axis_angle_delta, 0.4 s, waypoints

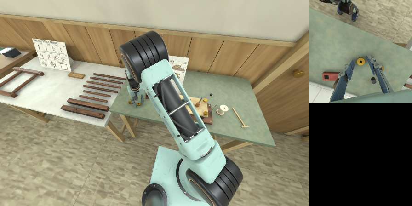R 399 401 27, 0 0 -100, -63 77 0, 49. Base. Camera -11 155 692, 55 16 -82, 27 -96 0

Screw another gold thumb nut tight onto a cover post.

position: 0.0 0.1 0.0; rotation: 0.96 0.28 0.10 0.3; gripper: 0.9
base: 0.0 0.0 0.0
